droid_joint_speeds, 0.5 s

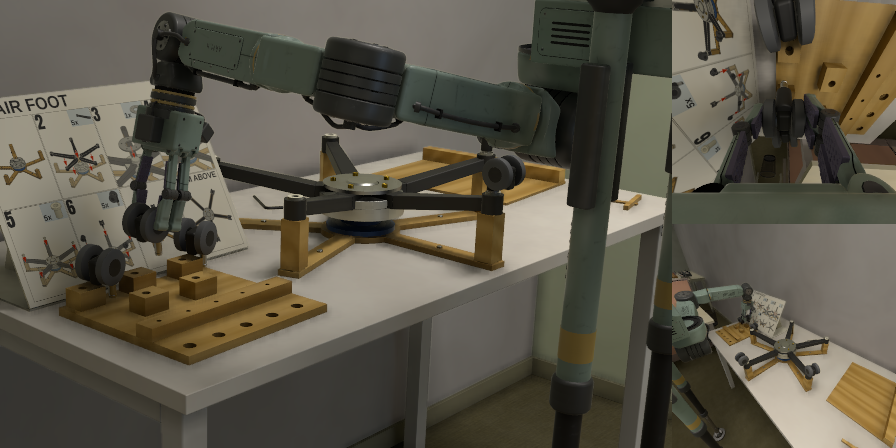R joints -83 103 88 96 91 95 73, 662 354 115, -1 25 -97, -100 -8 -1, 48. Torso joints 600. Base. Camera -487 1323 513, 62 -74 -26, -76 -65 3

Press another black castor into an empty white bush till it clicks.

[0.00, 0.28, -0.25, 0.44, -0.34, 0.27, -0.69, 0.68, 0.000, 0.000, 0.000, 0.000]
